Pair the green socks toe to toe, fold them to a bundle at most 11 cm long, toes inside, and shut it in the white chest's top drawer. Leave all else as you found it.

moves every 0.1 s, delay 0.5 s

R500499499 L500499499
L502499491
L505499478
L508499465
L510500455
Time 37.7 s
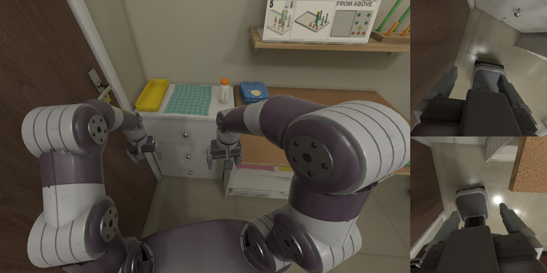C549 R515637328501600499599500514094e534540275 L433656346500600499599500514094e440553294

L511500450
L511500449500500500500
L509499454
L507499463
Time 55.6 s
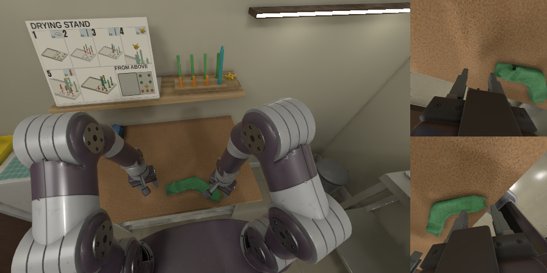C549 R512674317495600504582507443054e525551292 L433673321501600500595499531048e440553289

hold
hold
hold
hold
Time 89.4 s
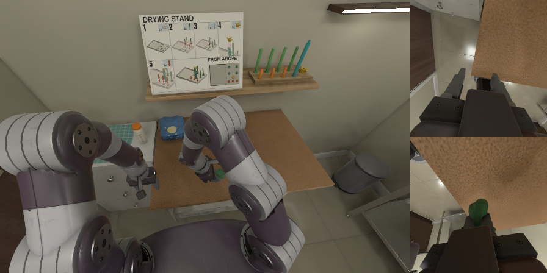C549 R512671332550587505490500600014e503559304 L437668318500600500599500514060e441549284

B498544501
B497552501
B496559501
B496563502
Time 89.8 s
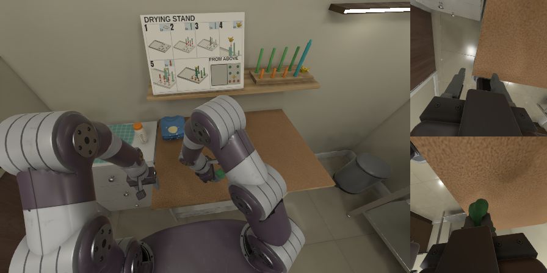C549 R512671332550587505490500600014e502558304 L437668318500600500599500514060e440549284

B496566502
B496566502
B496562501
B496557501
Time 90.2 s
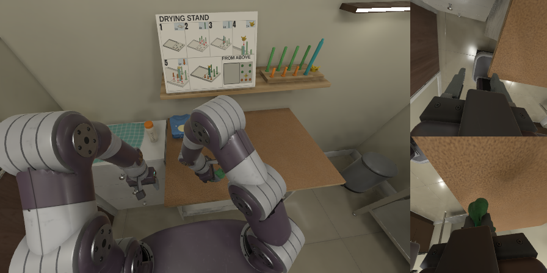C549 R512671332550587505490500600014e502558304 L437668318500600500599500514060e441549284

B497550501
B498541501
B498529501
B499516500
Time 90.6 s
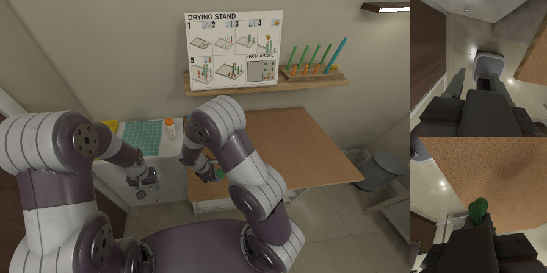C549 R512671332550587505490500600014e503558305 L437668318500600500599500514060e442549285

hold
hold
hold
hold
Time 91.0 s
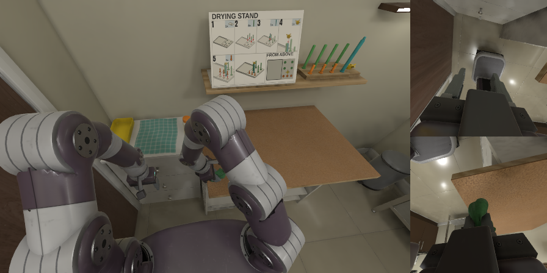C549 R513671332550586505490500600014e504558305 L438668318500600500599500514060e443549285

hold
hold
hold
hold
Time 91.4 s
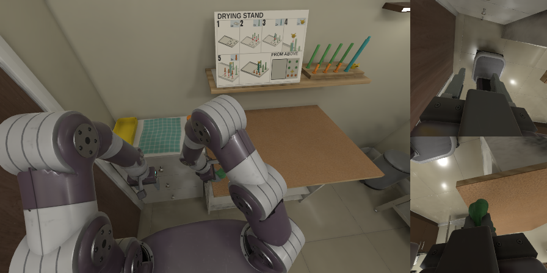C549 R513671332550587505490500600014e503558305 L438668318500600500599500514060e442549284

hold
hold
L499508506504500501500
L497517515509500501500
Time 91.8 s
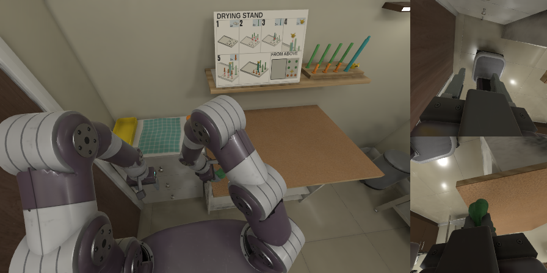C549 R512671332550587505490500600014e503558305 L437668318500600500599500514060e442549285

L496525523513500502500
Re500500501 L495528526514500502500e497523519
Re500500502 L496525524513500502500e499528504
Re500500502 L497521520512500502500e500528495
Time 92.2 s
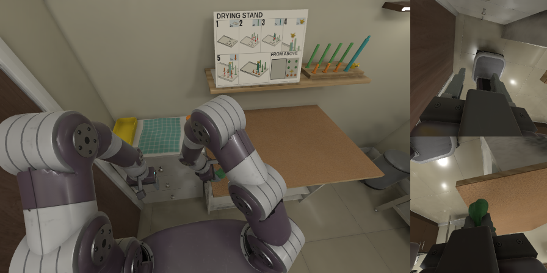C549 R512671332550587505490500600014e503558305 L437668318500600500599500514060e441549284

L498519517512501502500e500524501
Re501501500 L497522520513500502500e498525512
L495528526515500503500
L494531530517500503500
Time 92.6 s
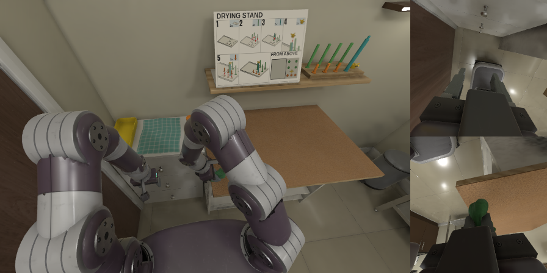C549 R512671332550587505490500600014e503558305 L435678326498599515599500514060e440556292

L494533531518500503500
L494532530518500503500
L494532530518500503500
L495531529518500502500
